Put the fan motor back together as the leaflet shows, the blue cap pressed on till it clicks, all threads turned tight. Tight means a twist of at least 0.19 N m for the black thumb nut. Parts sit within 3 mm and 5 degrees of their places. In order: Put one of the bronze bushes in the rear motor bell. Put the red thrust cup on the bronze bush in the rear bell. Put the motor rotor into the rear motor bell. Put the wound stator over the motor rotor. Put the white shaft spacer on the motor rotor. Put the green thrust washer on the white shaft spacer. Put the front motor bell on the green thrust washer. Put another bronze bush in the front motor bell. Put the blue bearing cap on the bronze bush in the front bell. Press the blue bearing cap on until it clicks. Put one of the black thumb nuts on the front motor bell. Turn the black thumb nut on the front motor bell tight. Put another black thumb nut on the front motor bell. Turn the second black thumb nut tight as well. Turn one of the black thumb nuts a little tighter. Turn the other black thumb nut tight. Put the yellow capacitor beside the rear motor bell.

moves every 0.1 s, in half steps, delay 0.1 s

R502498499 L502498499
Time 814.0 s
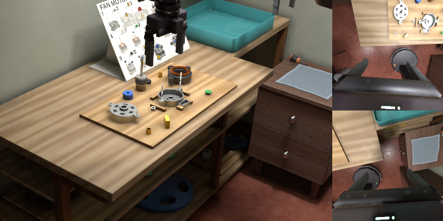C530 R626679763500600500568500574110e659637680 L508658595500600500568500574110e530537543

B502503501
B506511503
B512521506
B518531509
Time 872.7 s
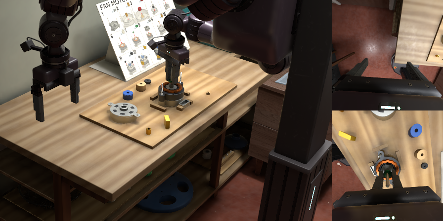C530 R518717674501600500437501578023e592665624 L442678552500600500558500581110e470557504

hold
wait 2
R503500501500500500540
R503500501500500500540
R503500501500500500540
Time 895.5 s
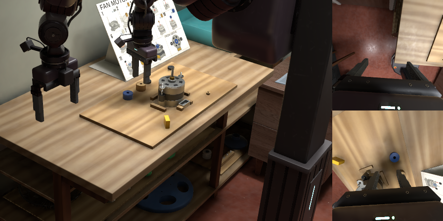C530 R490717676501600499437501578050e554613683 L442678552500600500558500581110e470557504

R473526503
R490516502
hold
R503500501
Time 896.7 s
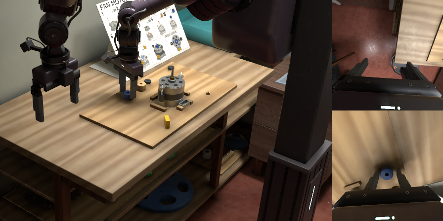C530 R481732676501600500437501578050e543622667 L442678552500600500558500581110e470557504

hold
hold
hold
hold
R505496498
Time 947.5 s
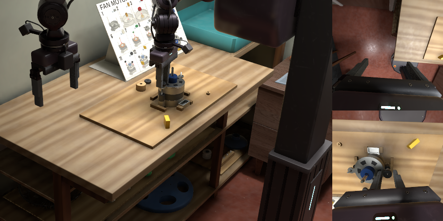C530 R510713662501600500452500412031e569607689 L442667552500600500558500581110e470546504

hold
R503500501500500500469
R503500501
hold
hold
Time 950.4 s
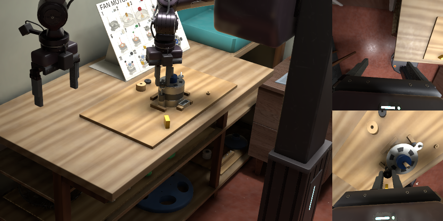C530 R510714662500600500598500519023e582632677 L442667552500600500558500581110e470546504

R503498501500512500500
hold
R503498501500500500500
R503498501500500500510
R503498501500500500508
hold
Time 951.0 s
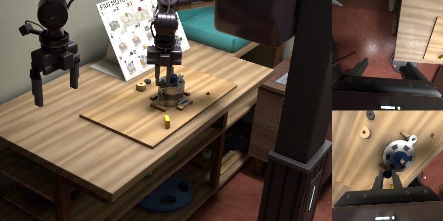C530 R510714662500600500600500506023e582633676 L442667552500600500558500581110e470546504

hold
hold
hold
R504500498500482500500
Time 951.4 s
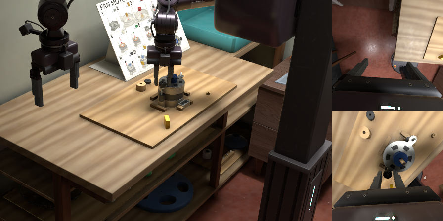C530 R510713663500600500600500506031e582633676 L442667552500600500558500581110e470546504

R502500499500440500500
R502498499500406500500
R502498499500394500500
R502498499500392500500e483466525
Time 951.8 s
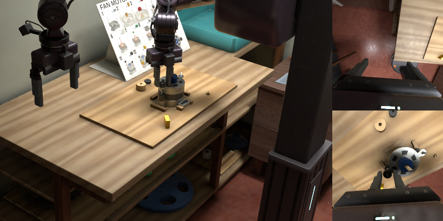C530 R510714662500600500584500554031e581631678 L442667552500600500558500581110e470546504

R504498498500390500500
R503498501500390500500
R502500499500392500500
R503498501500392500500e484474514
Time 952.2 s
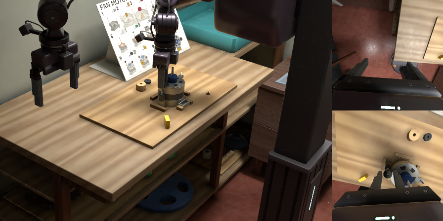C530 R510714662500600500516500599031e579625682 L442667552500600500558500581110e470546504

R504498500499392498500
R503498501500392500500
R502500499498392501500
R503498501498392501500
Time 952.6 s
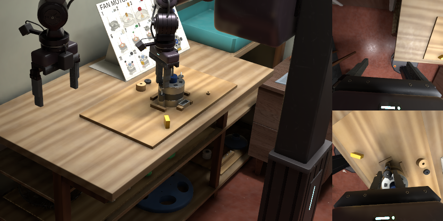C530 R510714662500600500438500578031e576620685 L442667552500600500558500581110e470546504

R503498501500392500500
R502498499500390500500
R502498499500390500500e480474509
R502498499500392500500
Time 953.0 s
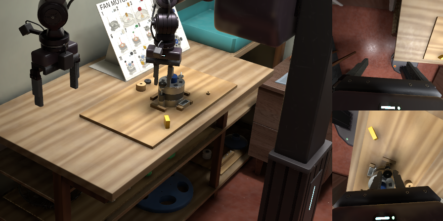C530 R510714663501600500401501516031e574615687 L442667552500600500558500581110e470546504

R502498499500392500500
R502500499498392501500
R504500500498392501500
R503498501501408502500
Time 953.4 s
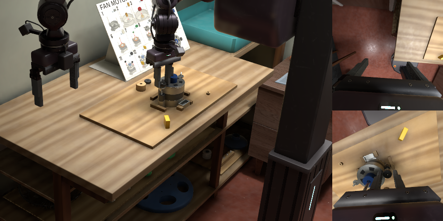C530 R510714662501600500421501438031e570610689 L442667552500600500558500581110e470546504

R503498501500452500500
R504498498500486500500
hold
hold
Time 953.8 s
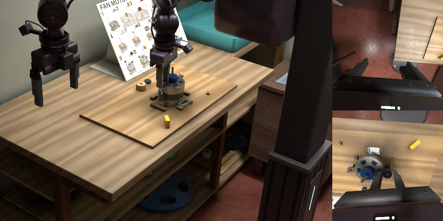C530 R510713662500600500455500411031e569607689 L442667552500600500558500581110e470546504

R503500501500502500469
hold
hold
hold
hold
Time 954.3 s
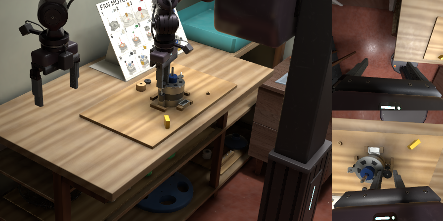C530 R510714662500600500454500411029e569607689 L442667552500600500558500581110e470546504

hold
R503498501500518500500
R503498501500560500500
R503498501500594500500
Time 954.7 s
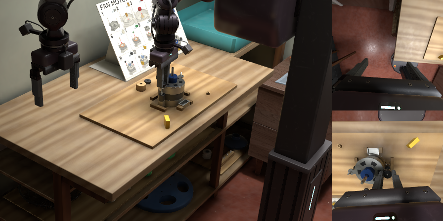C530 R510714662501600500449500414023e569608689 L442667552500600500558500581110e470546504

R503498501500606500500
R503498501501608502500
R503498501501608502500
R503498501500610500500
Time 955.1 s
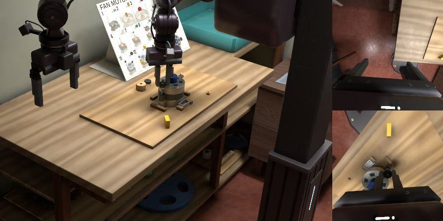C530 R510714662500600500401500484023e573613688 L442667552500600500558500581110e470546504

R503498501500610500500
R503498501500608500500
R503498501500608500500
R503498501500610500500
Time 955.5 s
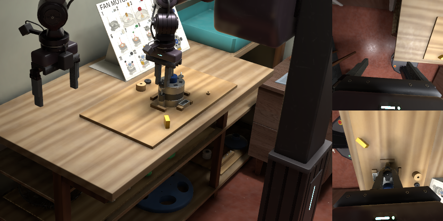C530 R510714662500600500422500562023e576619686 L442667552500600500558500581110e470546504

R503498501500608500500
R503498501500608500500e504516489
R504498500500610500500
R504498500500608500500
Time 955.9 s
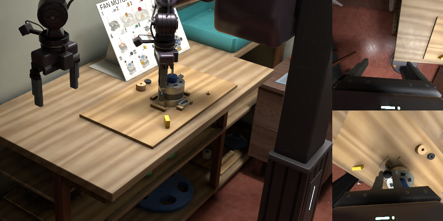C530 R510714662500600500494500600023e578623683 L442667552500600500558500581110e470546504

R504498500500608500500
R504498500500608500500
R504498500502608499500
R504498500502608499500
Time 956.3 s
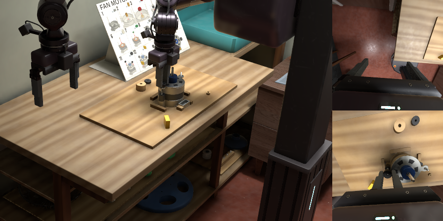C530 R510714662500600500570500572023e581628680 L442667552500600500558500581110e470546504

R502498499500608500500
R504498500500592500500
R504498500500550500500
hold
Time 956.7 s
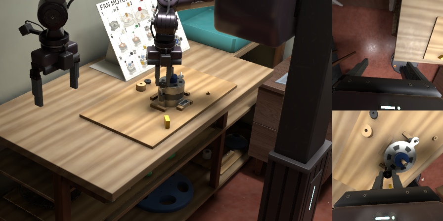C530 R510714662500600500600500508023e582633676 L442667552500600500558500581110e470546504

hold
R503498501500500500510
R503498501500500500508
hold
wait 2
